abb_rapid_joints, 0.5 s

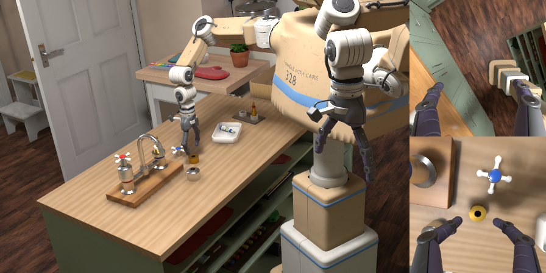R joints 84 76 -124 97 -50 -6 -105, 261 -513 67, 0 0 -100, -82 -57 0, 57, tips 0 -37 146, 0 37 147. L joints -23 146 23 81 -84 51 -162, 366 455 483, 2 0 -100, 0 -100 0, 126, tips 0 75 146, 0 -74 147. Torso joints 667. Base. Camera 991 1118 1015, -39 -80 -45, -87 48 -10
T_ROB_R: MoveAbsJ [83.5,75.6,-124.1,96.9,-49.9,-6.2,-105.5], vmax, fine, tool0;
T_ROB_R: g_MoveTo 57.1;
T_ROB_R: Set_thumb [0.0,-37.2,146.2];
T_ROB_R: Set_index [0.0,36.5,146.6];
T_ROB_L: MoveAbsJ [-22.8,146.1,23.1,81.2,-84.2,50.7,-161.9], vmax, fine, tool0;
T_ROB_L: g_MoveTo 126.1;
T_ROB_L: Set_thumb [0.0,74.5,146.0];
T_ROB_L: Set_index [0.0,-74.1,146.5];
Set_torso [667.1];
Set_base [0.0,0.0,0.0];

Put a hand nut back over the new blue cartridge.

T_ROB_R: MoveAbsJ [82.2,74.5,-124.6,95.6,-48.0,-5.9,-108.6], vmax, fine, tool0;
T_ROB_R: g_MoveTo 57.7;
T_ROB_R: Set_thumb [0.0,-37.4,146.3];
T_ROB_R: Set_index [0.0,37.2,146.6];
